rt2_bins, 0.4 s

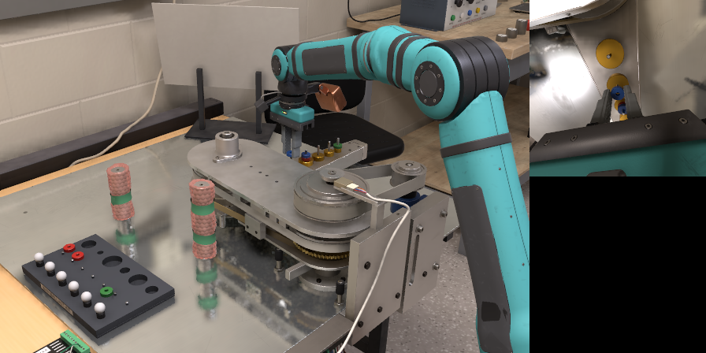R 226 -809 103, 0 0 -100, 43 -90 0, 23. Base. Camera 638 534 730, -22 -87 -45, -97 25 0

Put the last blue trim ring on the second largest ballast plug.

0 128 128 120 128 128 128 255 128 128 128
